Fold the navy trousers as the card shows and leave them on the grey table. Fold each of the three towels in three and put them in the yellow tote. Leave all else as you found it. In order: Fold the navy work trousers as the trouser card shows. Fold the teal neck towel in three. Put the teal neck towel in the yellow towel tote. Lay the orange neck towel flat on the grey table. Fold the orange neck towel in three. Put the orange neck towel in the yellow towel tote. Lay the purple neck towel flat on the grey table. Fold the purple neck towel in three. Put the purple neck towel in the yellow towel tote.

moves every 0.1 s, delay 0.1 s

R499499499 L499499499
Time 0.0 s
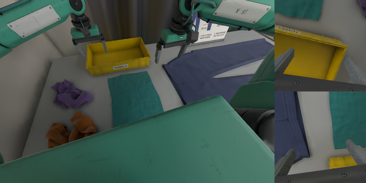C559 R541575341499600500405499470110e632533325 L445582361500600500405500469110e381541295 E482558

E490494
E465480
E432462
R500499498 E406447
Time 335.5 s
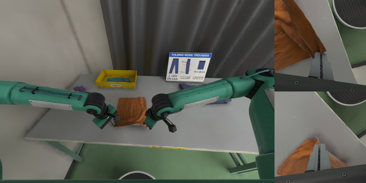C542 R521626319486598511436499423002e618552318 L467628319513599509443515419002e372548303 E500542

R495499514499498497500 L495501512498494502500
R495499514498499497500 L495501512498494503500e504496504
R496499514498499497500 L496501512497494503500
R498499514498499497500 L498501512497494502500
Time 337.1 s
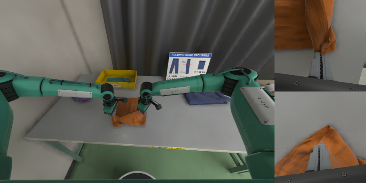C542 R517637345500600500445500417002e603556326 L464639343500600500483501401002e382551312 E500542

R500514513500499500500 L500513511500493500500
R500516513 L500513511500493500500
R500516513500499500500 L500514511500493500500
R500516511 L501514510501494500500
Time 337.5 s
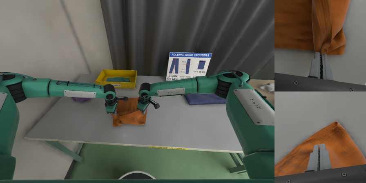C542 R516645352500600500446500416002e601561327 L463646349500600500495500400002e385555314 E500542

R500516510501499500500 L500514509501494500500
R500514508 L500512507500495500500
R500512507500499500500 L500510505500496500500
R500509505 L500508504500497500500
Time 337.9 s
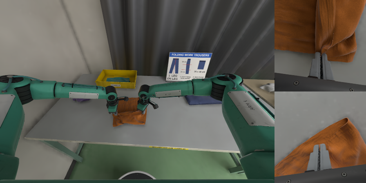C542 R516651355500600500447500415002e599565327 L463651352500600500501500400002e386559315 E500542

R500507504 L501506503500497500500
R500505503 L501504502
R500503501 L500503501
R501501500 L500501500500499500500
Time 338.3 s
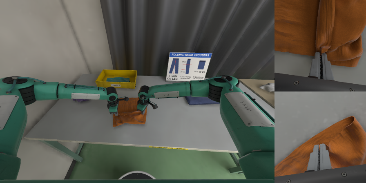C542 R516654357500600500447500415002e598566327 L463654353500600500503500400002e387561316 E500542

Le503498502
hold
hold
hold
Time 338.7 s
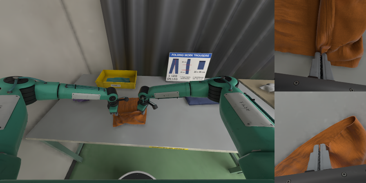C542 R516655357500600500447500415002e598567327 L463655354500600500504500400002e388560316 E500542

R500499499
hold
R500498499
R501496498 L500497499
R501493497 L500494498500501500500
R501490496 L501490496
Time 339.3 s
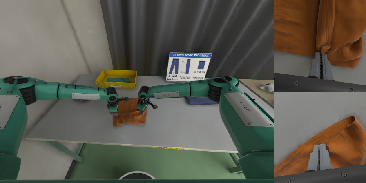C542 R516653357500600500447500415002e598566327 L463654353500600500503500400002e387560316 E500542

R501487494 L501487494500501501500
R501483493 L501484493500502501500
R501479491 L501482492500503500500
R502476490 L501480490500503500500
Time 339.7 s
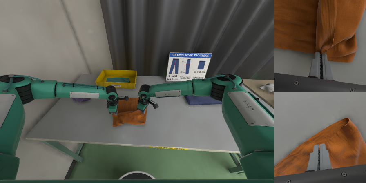C542 R516648355500600500447500415002e600562327 L464648351500600500501500400002e386557315 E500542

R502476488 L500478490500503500500
R502476487 L501478489500503500500e495487496
R502477486e507485497 L501479487500503500500
R502477487500501501500 L501479487500503501500
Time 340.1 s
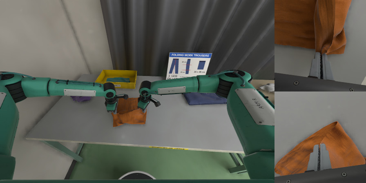C542 R517637350500600500447500415002e603556326 L464639347500600500496500400002e383551313 E500542

R502478486 L500479487500503501500
R502479485 L501480487500503500500e497489497
R502480484 L501481487500503500500e495488496
R502479484 L500480485500504500500e497490496
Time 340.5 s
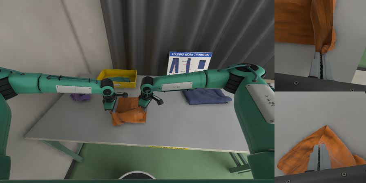C542 R518628344499600500446500416002e606550324 L464631342500600500492500400002e381547311 E500542

R503480483500501500500 L500481484499504500500e496491495
R502481483 L501482484499504500500
R502486482499501499500 L501486484500504500500
R501492484 L501492485500505501500
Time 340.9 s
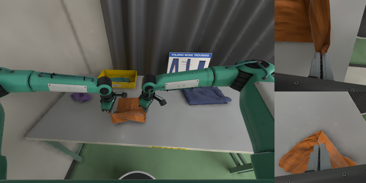C542 R519619336500600500445500416002e608546323 L464622335500600500485500401002e379543308 E500542

R501498485500501500500 L500497486500506501500
R501501486 L500501487500506500500
R501504487500502500500 L500504487500507500500
R500507487 L500507488500507500500
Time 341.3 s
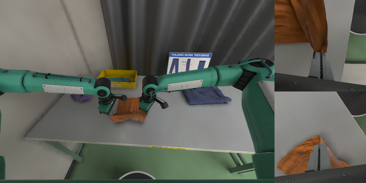C542 R519619331500600500444500417002e609546322 L464622330500600500477500403002e378543308 E500542

R500509488500501500500 L500509489500507500500
R501511489 L500511490500506500500
R501512491500501500500 L500512492500505500500
R501511493 L500511493500504500500
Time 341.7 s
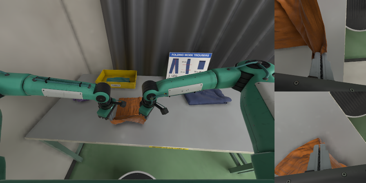C542 R519624326500600500443500418002e609548323 L464627326500600500468500405002e377546308 E500542

R500510494 L500509494500503500500
R500507496 L500506496500502500500
R500504497 L501504497
L501502498500501500500
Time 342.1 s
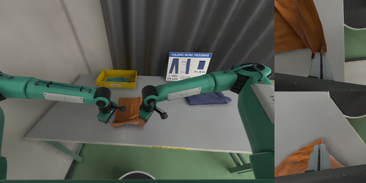C542 R519628325500600500442500418002e608550323 L464631324500600500464500407002e378548308 E500542

R501500499 L500500499
hold
hold
hold
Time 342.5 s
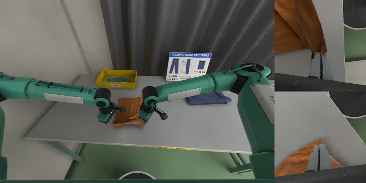C542 R519628324500600500442500418002e608551323 L464631324500600500463500407002e377548308 E500542

hold
R501499497 L501499497
R503500494500501500500 L503500494500501501500
R504500490 L504500491500502501500e505497504
R506500487 L505500488500502500500
R507500486 L506500487500503500500
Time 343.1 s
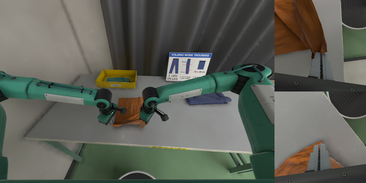C542 R520629321500600500442500419002e610551323 L466631321500600500461500408002e379547309 E500542

R507501487500501500500 L507500488500503500500
R506501488 L507500489500503500500
R506500491 L506500491500503500500
R505500493500501500500 L504500494500503500500
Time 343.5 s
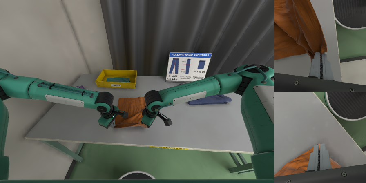C542 R522629317500600500441500419002e612551322 L468631317500600500458500409002e381548311 E500542

R504500495 L503500496500503500500
L502500497500503500500
hold
R500499502 L501499502500500501500
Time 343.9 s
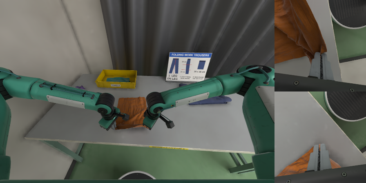C542 R524629315500600500440500420002e613551321 L469632316500600500454500411002e382548312 E500542

R500498506 L501499506500498501500
R501498510 L500498510500497500500
R500498513500499500500e499496500 L499498512500497500500
R499498514 L499498513500497500500
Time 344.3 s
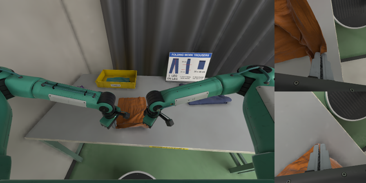C542 R524629319500600500440500420002e613550321 L469631319499600500457500410002e382548312 E500542

R499497513 L499498513
R500498510 L499498509500499500500
R500499506 L499499506
R500499502 L500499502
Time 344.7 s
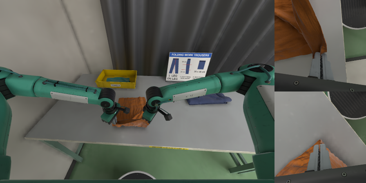C542 R523628324500600500441500419002e613550321 L469631324500600500459499409002e382548312 E500542

hold
hold
hold
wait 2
R500499501 L500499500500499500500
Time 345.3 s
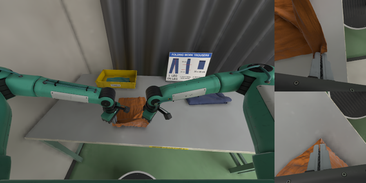C542 R523628325500600500441500419002e613550321 L469631324500600500459499409002e382548312 E500542

R500499502500499500500 L500499502
R500499504 L500500505501498500500e501498501
R500500506 L500500507501497500500e501498501
R500500509500499500500 L500499510500496500500e503499502
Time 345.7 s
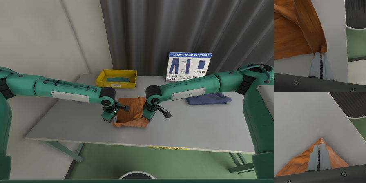C542 R523628327500600500442500419002e612550321 L469631327500600500462500407002e382547312 E500542

R500500512 L500499512500495500500
R500500514500499499500 L500500514500495500500
R500501514500499499500 L500501514500494500500
R500502515501498500500 L500502515501493500500
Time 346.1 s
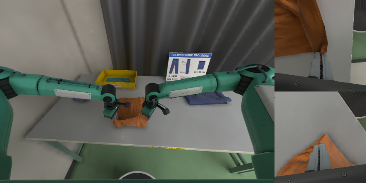C542 R523629333501600499443500418002e611551322 L469632333500600500470500405002e383548313 E500542

R500505516 L500503515501493500500
R500508517500499500500 L500506515500493500500
R500510517500499500500 L500509516500493500500
R500512516500499500500 L500511515500493500500
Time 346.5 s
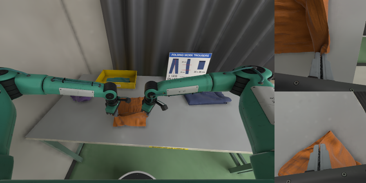C542 R523633340500600500445500417002e610553323 L469635340500600500480500402002e385550314 E500542

R500514515500499500500 L500512514501493500500
R499514514500499500500 L500512513501493500500
R500514513501499500500 L500513512500493500500e507506505
R500514512501499500500 L500514510500494500500
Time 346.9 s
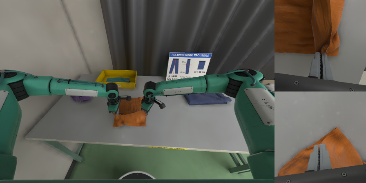C542 R523639347501600500446500416002e608557324 L469640346500600500490500400002e387553316 E500542

R500515511 L500513510501495500500
R500516510500499500500 L500514509501495500500
R500517509 L500515508500495500500
R500517508 L500516508500495500500
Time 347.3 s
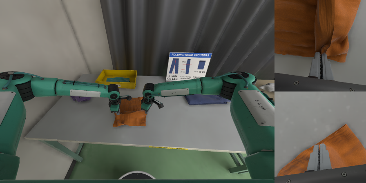C542 R522647352501600500447500415002e606561325 L469648351500600500498500400002e389557317 E500542

R501517506e494508502 L501515507500496500500
R501514505 L500513504500496500500
R500511503501499501500 L500510502
R500508502 L500507501500498500500
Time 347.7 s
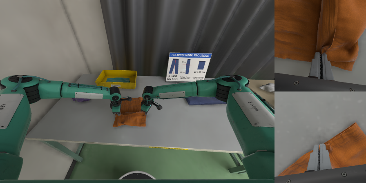C542 R523654355500600500448500415002e604565325 L469654353500600500503500400002e391561318 E500542

R500504501 L500504501
L500501500501499500500
R501500499 L500500499
hold
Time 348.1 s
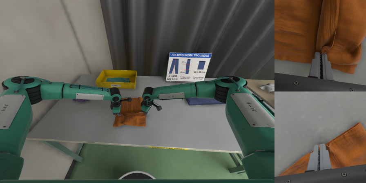C542 R523655355500600500448500415002e604566325 L469655353500600501504501400002e391562318 E500542

hold
R500499500500500500514 L500499501500500500513
R500498502500500500524 L500499502500500500524
R500498502 L500499502
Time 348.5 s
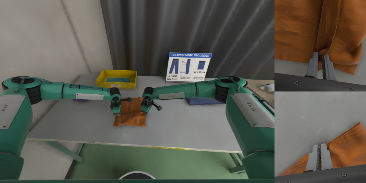C542 R523655355500600500448500415026e604566325 L469655354500600501504501400027e391562318 E500542

R500498502 L501498502
R500497501 L501496501
R500495500 L500495500
R500495500500501500500 L500495499
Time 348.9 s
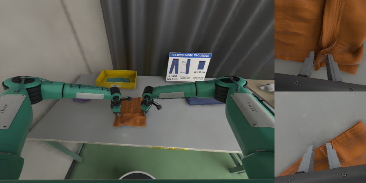C542 R522654356500600500448500415026e603565325 L469654355500600501504501400026e391561318 E500542

R501495500500502500500 L500494499500501500500
R501492500500504499500 L500492500499502500500
R501489499500506499500 L500490500499503500500
R500487500500508500500 L500487500500505500500
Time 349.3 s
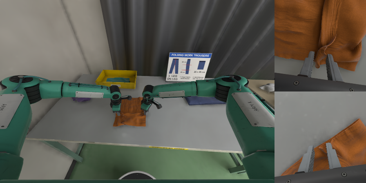C542 R523651356501600500443500418026e604564325 L469651355500600500501500400026e391560318 E500542

R501486501500510500500e500500500 L499485500500505500500e500491500
R501486501500510500500e501493500 L499486501500505500500
R501488500500511500500 L499488501500506500500
R501490501500514500500 L499491501500509500500
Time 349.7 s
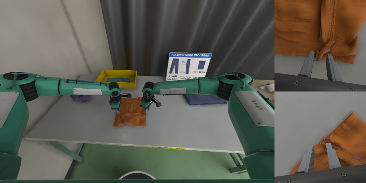C542 R523644357501600500429500429026e604560325 L468644356500600500491500400026e390556318 E500542

R501492502500517500503 L499492502500512500503
R502494503500518500500 L498493503500514500500
R502494504500518500500 L498493504500514500500e502495501
R502494505500519500500 L497494505500514500500
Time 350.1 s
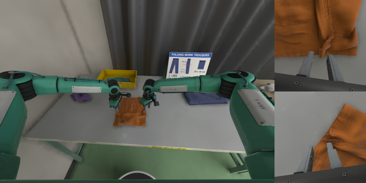C542 R524642359500600499415500448029e605559325 L467642357500600500474500404029e390554317 E500542

R502493506501519500500 L497494505500514500500
R502494506501519500500 L497494505500514500500
R502494507500519500503 L497494506500514500503
R502495507500519500500 L497495507500514500500
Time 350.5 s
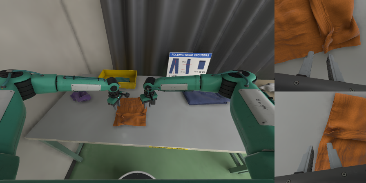C542 R524640362500600500403500475032e605558325 L466640360500600499454499411032e389554317 E500542

R502495507500518500500 L497495507501514500500
R502495508500518500500 L496495507501514500500
R502495508500519500503 L496495508500514500503
R502496508501519500500 L497496508500514500500
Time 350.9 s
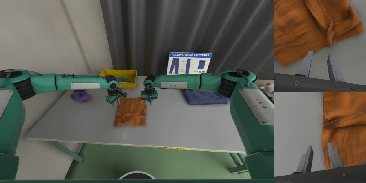C542 R525638366500600499400500503035e605558325 L464638364500600500436500423035e389554317 E500542

R502497509501519500500 L497496508500514500500e505498503
R502497509500519500500 L497497508500514500500
R502497509500519500503 L497496508500514500500
R502497508500518499500 L498497508500514500500
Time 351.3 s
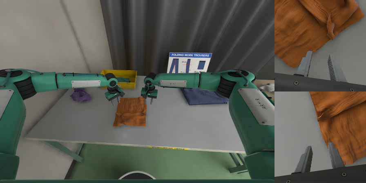C542 R526637370500600500405500531038e604558325 L463637367500600499421500438035e390553317 E500542

R502497508500519499500 L498497509501514500504
R501497508501519500500e495498502 L498498508501514500500e503503502
R501498508501519500500e495498502 L498498507500514500500e505502503
R501498508500519500500e493500503 L499499507500514500500e507500504
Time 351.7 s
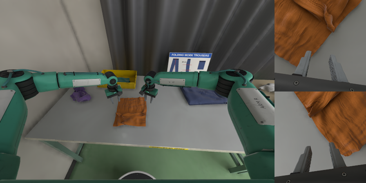C542 R526636374501600500420501560038e602557326 L462636372500600499409500459039e391554318 E500542

R501500507500519500503 L500499507500514500500e507501504
R500499507501519500500 L500498507500514500500e505503503
R500500507501519500500 L500499507500514500500
R500500507500519500500 L500500507501513500500
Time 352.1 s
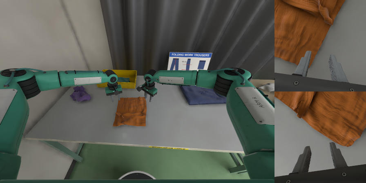C542 R526636378500600500437500578041e600557327 L462636375500600499403500477039e392554319 E500542

R499501507500519500500 L501501507501514500500
R499500507500520500500 L501500507500514500500
R498500507501520500500 L500501507500513500500
R498501507501519500500 L500501507500514500500
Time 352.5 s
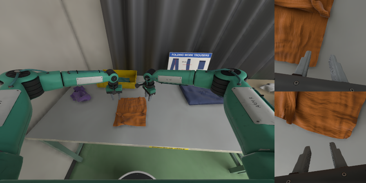C542 R526637381500600500463500593041e598558327 L462637378500600499400500497039e394556320 E500542

R498501507500519500500 L501501507500514500500
R498501507500520500500 L501501507501514500500
R498502507501520500500 L501502507501514500500e508501504
R497502507501520500500 L501502507500514500500
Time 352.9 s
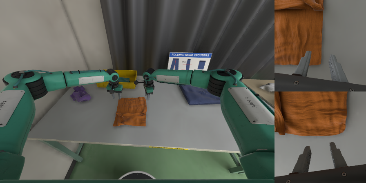C542 R525638385500600500496500600041e595559328 L462638382500600500402500521039e396557321 E500542

R497502507500519500500 L501502507500513500500
R497503507500519500500 L501503507500513500500
R496504507500519500500 L501504507500514500500
R496504507501520500500 L502504507501514500500
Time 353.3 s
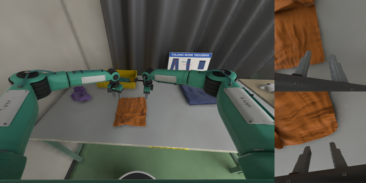C542 R523640388500600499521501598041e591561329 L462640385500600499408501539039e399558322 E500542

R496504507501520500500 L502503507501514500500
R496504507500519500500 L502503507500514500500
R496504507500519500500 L502504508500513500500
R496504507501519499500 L503505508500513500500
